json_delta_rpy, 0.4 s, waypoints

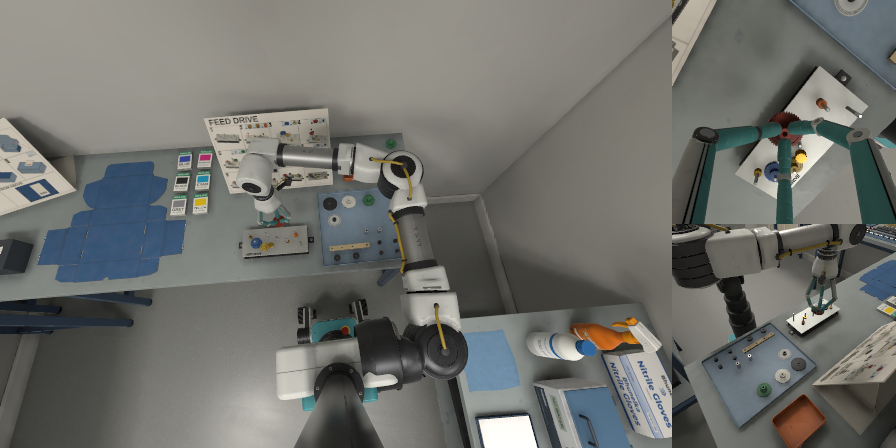R 483 147 914, 0 0 -100, -100 -8 0, 9, tips 0 -10 199, 10 6 199, -9 6 199. Base. Camera 108 -11 1790, 36 -4 -93, -12 -99 0

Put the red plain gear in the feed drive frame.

{"arm": {"position": {"x": -21.7, "y": 106.2, "z": -8.7}, "rotation": {"roll": 0.2, "pitch": 0.0, "yaw": -0.9}, "grip": 0.00, "thumb": {"thumb_x": 0.0, "thumb_y": 9.3, "thumb_z": -2.8}, "index": {"index_x": -14.1, "index_y": -8.2, "index_z": -5.3}, "middle": {"middle_x": 13.7, "middle_y": -6.7, "middle_z": -5.1}}, "base": {"forward": 0.0, "left": -0.7, "turn_left": 0.0}}
